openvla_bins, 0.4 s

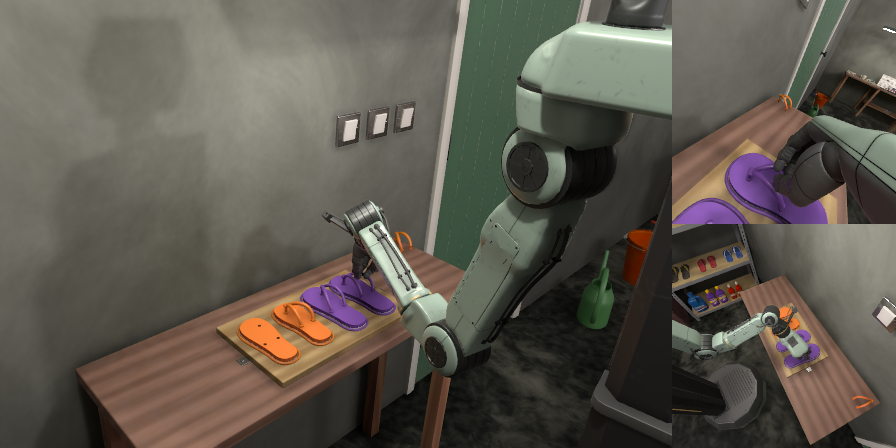R 64 125 1448, -25 79 55, 62 -31 72, 2, tips 20 47 147, 30 68 149, 8 69 148, -13 49 79. Camera 1616, 5 -90 -43

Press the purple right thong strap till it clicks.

127 141 133 128 128 128 38 127 120 130 130 133 129 128 130 129 128 128 128
